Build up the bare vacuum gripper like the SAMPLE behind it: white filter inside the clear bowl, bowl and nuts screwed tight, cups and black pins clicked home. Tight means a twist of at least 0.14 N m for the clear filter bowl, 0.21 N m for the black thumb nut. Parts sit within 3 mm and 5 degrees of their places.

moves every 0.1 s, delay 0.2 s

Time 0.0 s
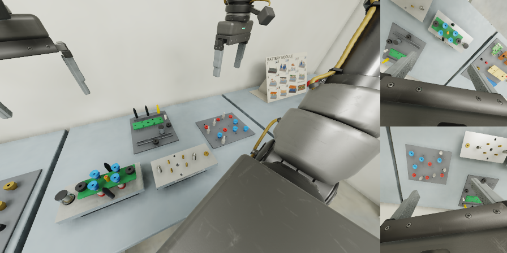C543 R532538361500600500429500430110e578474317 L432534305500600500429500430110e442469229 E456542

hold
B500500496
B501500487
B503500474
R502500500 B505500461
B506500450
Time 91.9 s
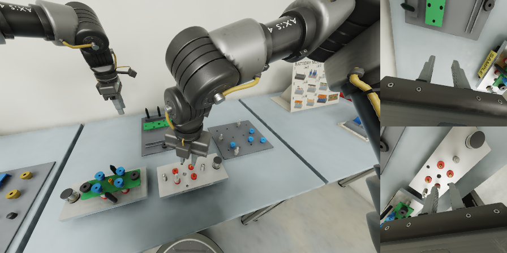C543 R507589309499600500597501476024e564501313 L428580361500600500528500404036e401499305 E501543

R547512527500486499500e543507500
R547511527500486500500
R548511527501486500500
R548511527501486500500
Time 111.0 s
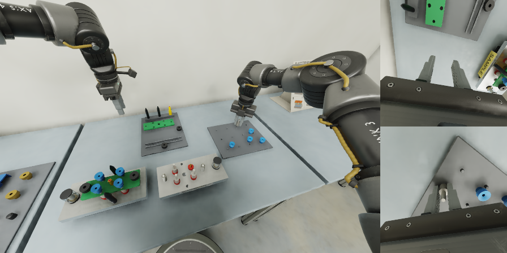C543 R567618383500600500586500449017e584531324 L428580361500600500528500404036e401499305 E501543

R486475484
R474481472
R466488463
R463490460
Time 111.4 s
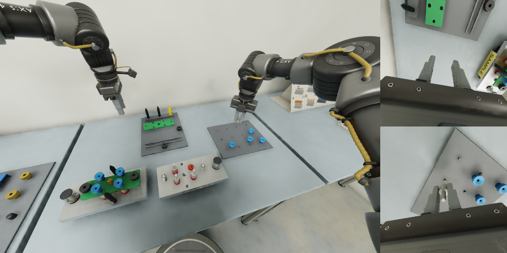C543 R559608374500600501586500449017e587523321 L428580361500600500528500404036e401499305 E501543

R462491460
R462491459e496484494
R462492459e491483495
R463492459e489487497
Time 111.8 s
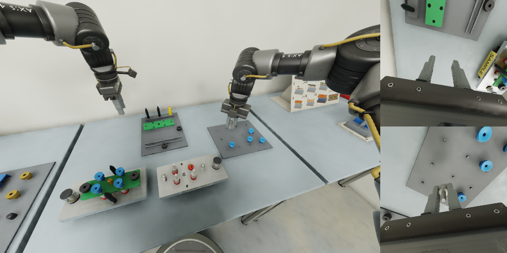C543 R545605359500600501586500449017e588517318 L428580361500600500528500404036e401499305 E501543

R462492459
R462492460
R462492460
R462491459
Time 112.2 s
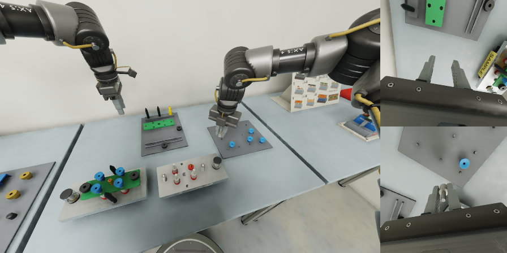C543 R530601343500600501586500449017e583513318 L428580361500600500528500404036e401499305 E501543

R462491459
R462492460
R462493460e467491497
R463495460e465491496
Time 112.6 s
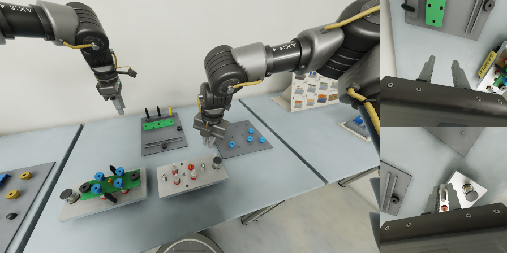C543 R514598326500600501586500449017e572510318 L428580361500600500528500404036e401499305 E501543

R470502468
R482512481
R493516491
R499509498
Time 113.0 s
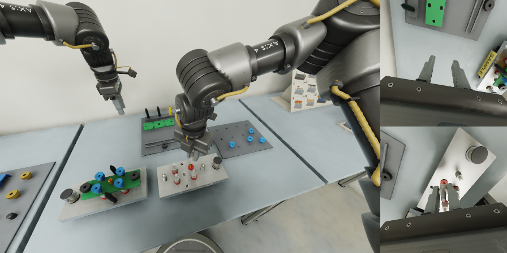C543 R501600312500600500586500449017e560509317 L428580361500600500528500404036e402499305 E501543

R500502500
hold
hold
R500503500501500501500
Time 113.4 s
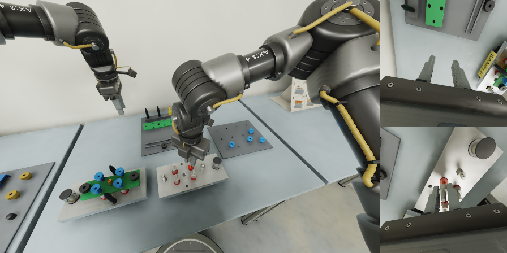C543 R501601312500600500586500449017e559510318 L428580361500600500528500404036e401499305 E501543

R500507500502500501500
R501508500501500501500
R501508500
R500509500
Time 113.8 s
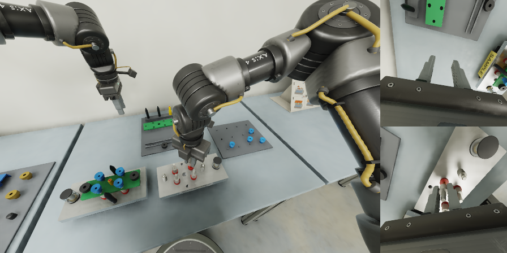C543 R501604312499600501586502449017e559512319 L428580361500600500528500404036e401499305 E501543

R500511499
R500507500
hold
hold
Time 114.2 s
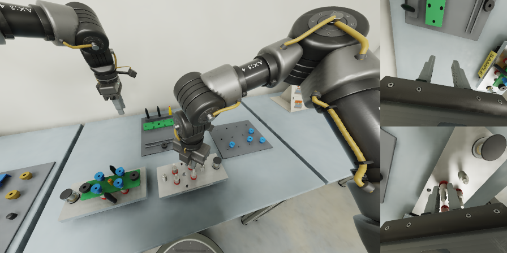C543 R501607312499600501586502449017e558515320 L428580361500600500528500404036e401499305 E501543

hold
R500501500500500500510
R500501500500500500507
hold
hold
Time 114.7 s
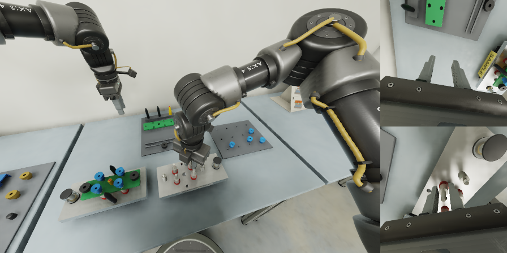C543 R501607312499600501586502449027e558515320 L428580361500600500528500404036e401499305 E501543

R500491499 L502495502
R500478499 L506486506501499499500
R503466502 L516488514501497498500
R509460505500501500500 L528500525502493496500
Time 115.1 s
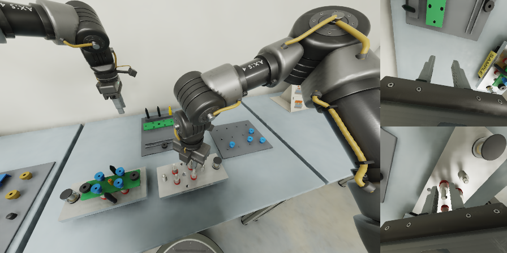C543 R501603311499600501586502449024e559512319 L429578362501600500528500404036e403498305 E501543

R520463511e526475486 L536513535502491494500
R533474520500502500500e536482488 L539518539502490493500
R542483525499503500500e540484487 L539519540503490493492
R546488526499503499500e539485485 L539518539504490493500
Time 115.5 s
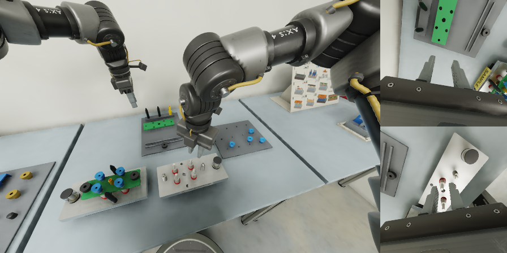C543 R511588318498600501585502447024e570502313 L445581377509599503541499409036e414504314 E501543

R547488526500503499500e538490486 L539518538505490493500
R546489526500503500500e537497489 L539518538505490493500
R545490526500503500500e534499490 L538519538505490493500
R546491527500503499500e528494486 L537522538505490494500
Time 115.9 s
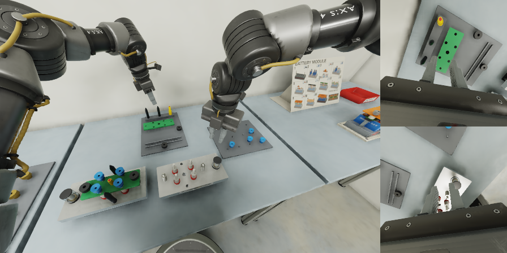C543 R528583328499600501583502444024e587498308 L459588392517598510552500415028e428516323 E501543

R546490527500502499500e522490483 L528524530504491495500
R546489526500502499500e520492485 L516524518503494496500
R545488525500503499500e519497489 L506519508
R544489526500503499500e515499492 L501509503502499499500
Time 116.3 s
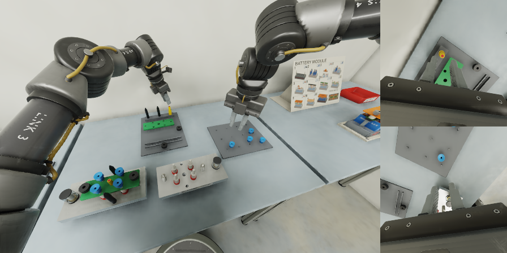C543 R548579339499600500581501441024e597496302 L470598403522596517562499421028e440529327 E501543

R545491526500503499500 L500502501
R545494525500503499500
R536501521
R522512513500502500500
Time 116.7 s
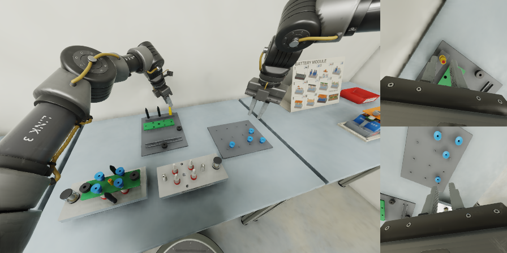C543 R567576350500600500578500437024e603496300 L471600404523595519562500422028e440530328 E501543

R509515506
R502509502
R500502500501500499500
hold
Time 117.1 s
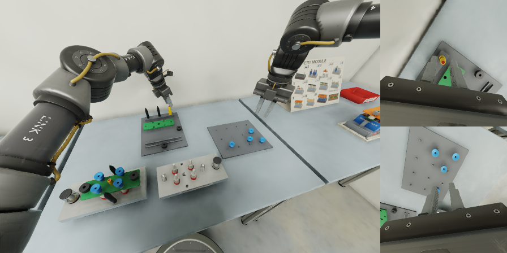C543 R573580354500600500577500436024e605500301 L471600404523595519562500422028e439530328 E501543

hold
L500509500
L500517500
L500520499
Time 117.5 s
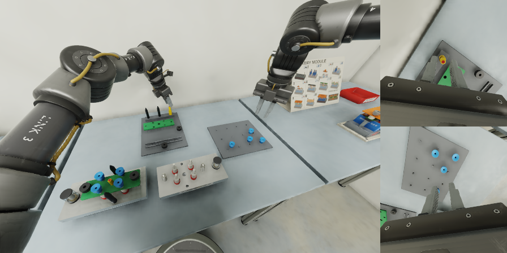C543 R573580354500600500577500436024e605499301 L471601404523595519562500422028e439531328 E501543

L500515500
L500508500
hold
hold
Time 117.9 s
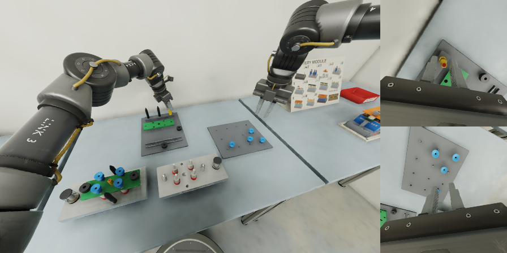C543 R573580354500600500577500436024e606499301 L471608404523595519562500422028e438534329 E501543

L500500499500500500472
hold
hold
hold
hold
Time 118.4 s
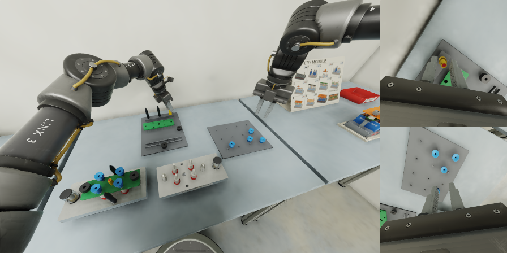C543 R573580354500600500577500436024e605499301 L471608404523595519562500422021e438534329 E501543

hold
L500498500
L500490500
L500481499
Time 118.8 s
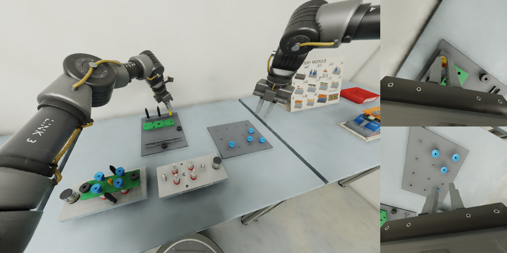C543 R573580354500600500577500436024e605499301 L471607404523595519563500422010e438534329 E501543

L502473491500501500500
L505472481500503500500
L508480465499505500500
L511489452499507500500
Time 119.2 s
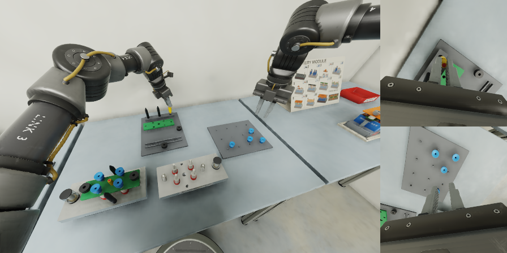C543 R573580354500600500577500436024e605499301 L472598400523595519561501421010e434526327 E501543

L513494446500509500500
L513495445499509500500
L514495444499508500500
L514496444499508500500
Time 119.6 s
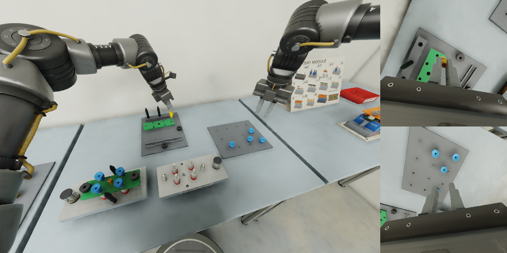C543 R573580354500600500577500436024e606499301 L478594376525596516550501414010e418519322 E501543

L514496444499509499500
L513496444499509499500
L513496445499508500500e492490493
L514496445499508500500e497489494
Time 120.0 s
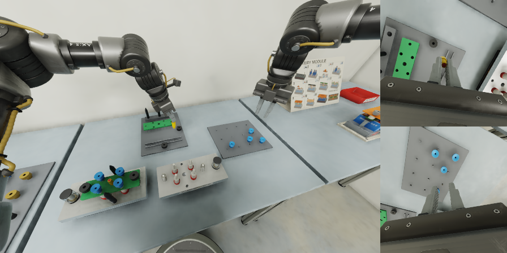C543 R573580354500600500577500436024e605499301 L484592353527595513540501408010e410516319 E501543

L515496444499509500500e500490495
L514497444499509500500e504491496
L513496445498508500500
L513496445498508500500
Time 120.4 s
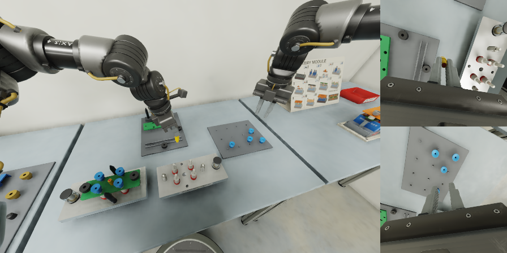C543 R573580354500600500577500436024e605499301 L489591333528595510529501404010e409511316 E501543

L514498445499508500500
L513502449499508500500
L510511463499506500500
L505518480499504500500e515505506
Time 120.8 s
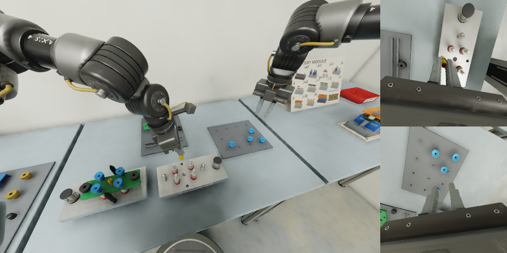C543 R573580354500600500577500436024e605499301 L494590311529595506518501402010e415507316 E501543

L502514493
hold
hold
hold
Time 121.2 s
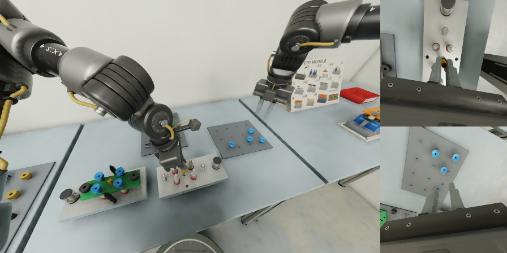C543 R573580354500600500577500436024e605499301 L496595305529595504515500401010e419509317 E501543

L500504500
L500507500
L500508500
L500507500
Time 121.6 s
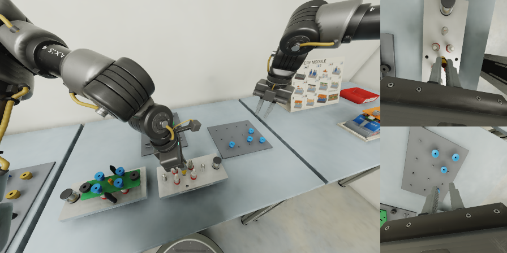C543 R573580354500600500577500436024e605500301 L496596305529595504515500401010e419510318 E501543

L500509500
L500510500
L500507500
hold
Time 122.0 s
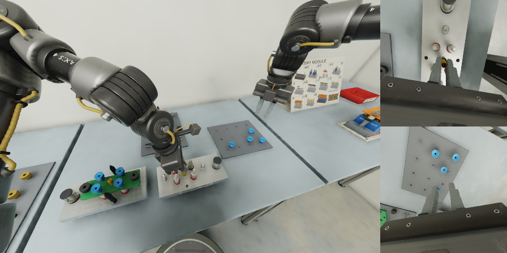C543 R573580354500600500577500436024e605500301 L496600305529595504515500401010e420513320 E501543

hold
L500500499
L500500499500500500510
L500500500500500500508
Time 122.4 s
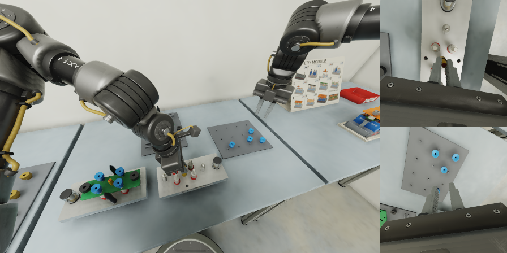C543 R573580354500600500577500436024e605500301 L496601305529595504515500401010e421513320 E501543

hold
hold
L499498500
L499488500
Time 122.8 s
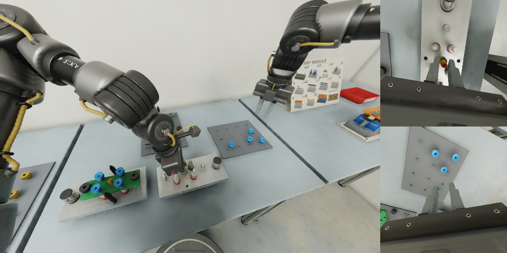C543 R573580354500600500577500436024e605500301 L496601305529595504515500401018e421513320 E501543

L499478501
L495474509500500501500
L489477520499499503500
L481490533499498504500
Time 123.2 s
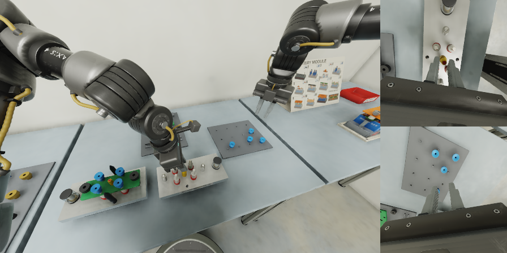C543 R573580354500600500577500436024e605500301 L495593307529596505515500401018e417509317 E501543

L475504543499497505500e483505498
L473511547499497506500
L473511548499497506540
L472511548499497506540
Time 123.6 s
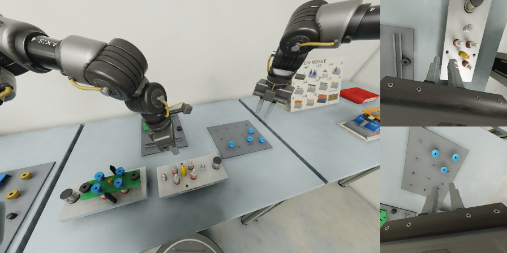C543 R573580354500600500577500436024e606500301 L486593323522597504519499402018e411510316 E501543

L472511547499497506540
L473511547499497507540
L473511548499497507533
L473511547499497506500e514504506
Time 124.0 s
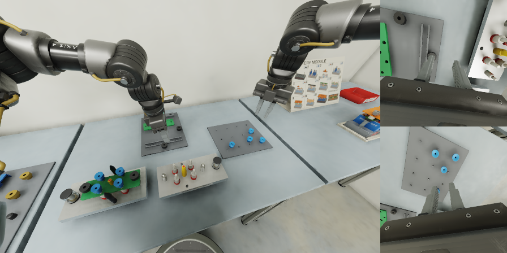C543 R573580354500600500577500436024e606500301 L474597343514599502523499403054e409514318 E501543

L473511547499497506500
L473510547499497506500
L473511547499497506500
L474513547499497506500
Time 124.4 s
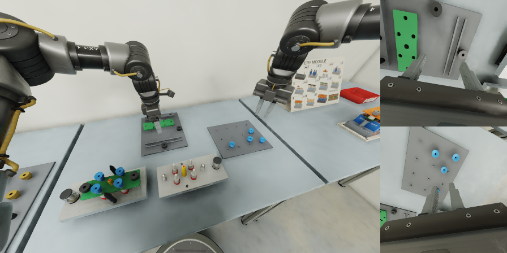C543 R573580354500600500577500436024e605499301 L462602363505600499527498404072e416516321 E501543

L476517543499497506500
L485520528500498505500
L493521514500499503500
L498514505
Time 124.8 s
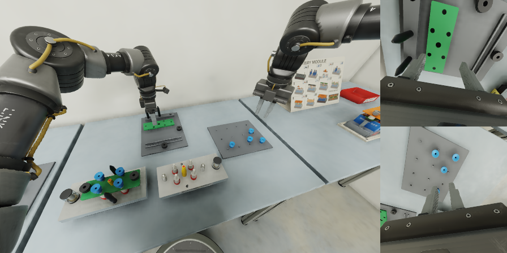C543 R573580354500600500577500436024e605499301 L452610380498600496531497405072e429524325 E501543

L499505501
L500500500501500501500
hold
L501501500
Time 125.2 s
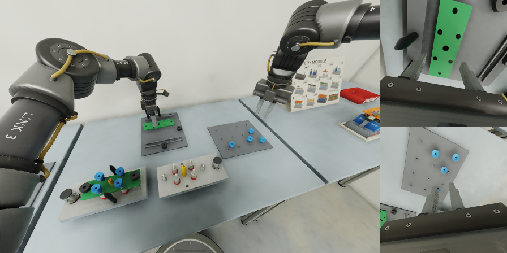C543 R573580354500600500577500436024e605500301 L452612381497600497532498405072e431527327 E501543

L500509499
L500517499
L500519500
L500516500
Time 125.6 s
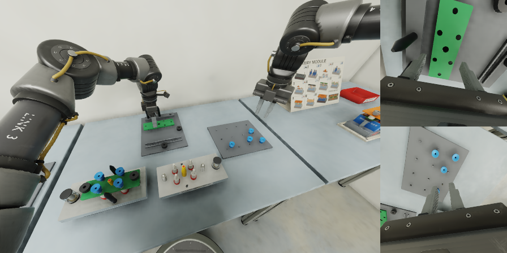C543 R573580354500600500577500436024e605500301 L452615381496600497532498405072e430529327 E501543

L500509500
hold
hold
hold
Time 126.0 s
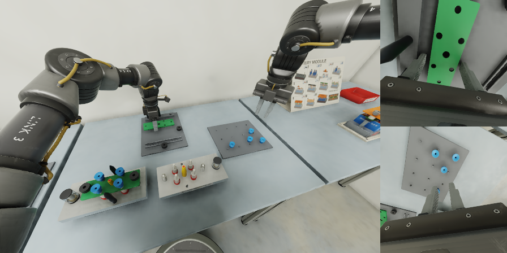C543 R573580354500600500577500436024e605500301 L452620381496600497532498405072e430531328 E501543

L500500500499500500460
L500500500499499500460
L500500499500500500460
L500500499500500500460
L500499500500500500490
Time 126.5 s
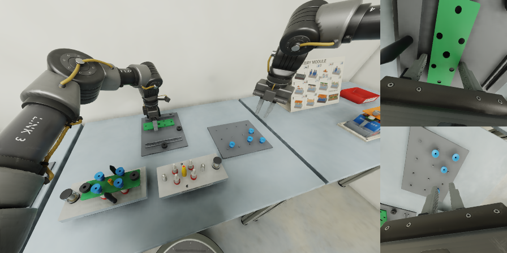C543 R573580354500600500577500436024e605499301 L452620381496600496532498405056e430532328 E501543

L500499500500500500490
L500498500500500500490
L500493500
L501486499
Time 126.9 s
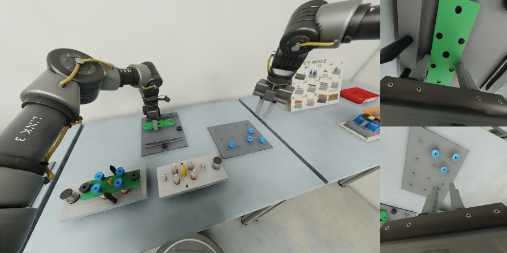C543 R573580354500600500577500436024e605499301 L452620381496600496532498405055e431531328 E501543

L503478495
L506472488
L513474473
L520480459501501499500
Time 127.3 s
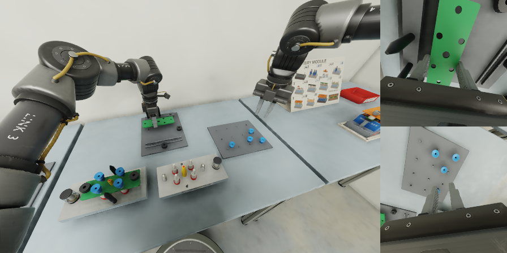C543 R573580354500600500577500436024e605499301 L453612379496600496532498405055e429525326 E501543

L524484451
L524485450500501499500
L524486450e490482490
L525486450500501499500e498476488
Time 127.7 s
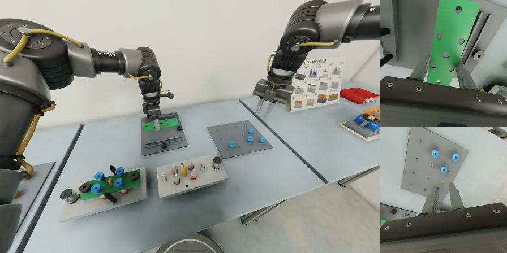C543 R573580354500600500577500436024e606500301 L462604360497600498531499405055e420517322 E501543

L525486450e501477489
L525486449e503482491
L525486449499501499500e506486493
L525487450e509487494
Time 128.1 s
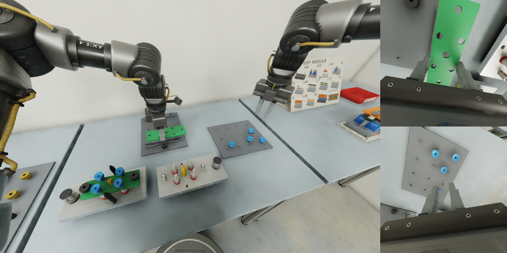C543 R573580354500600500577500436024e605499301 L474597337498600499530500404055e420508318 E501543

L525486451500501499500e513486494
L525487450e516486494
L524488450500501499500e520486493
L523492453
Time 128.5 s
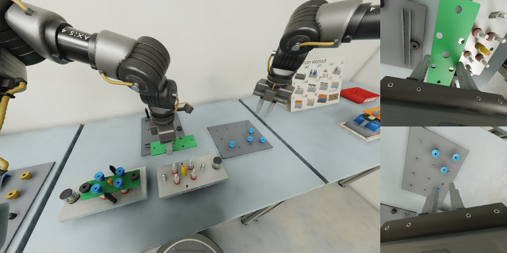C543 R573580354500600500577500436024e605499301 L483592319499600500528501404055e425502315 E501543

L517503466
L510514482
L504513493
L501506498
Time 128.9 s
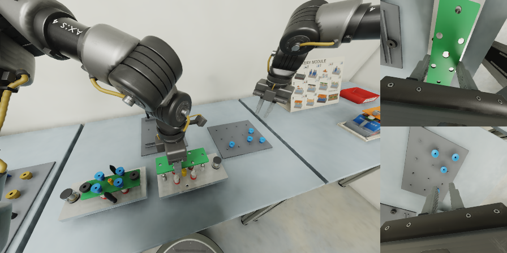C543 R573580354500600500577500436024e605499301 L490593305499600500528501404055e433500315 E501543

hold
hold
hold
hold
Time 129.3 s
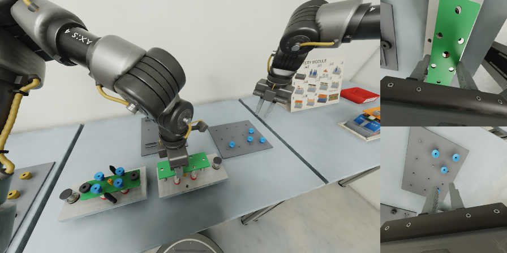C543 R573580354500600500577500436024e605499301 L490595304500600500528500404055e434502315 E501543

L500502501
L500505500
L500507500
L500507500
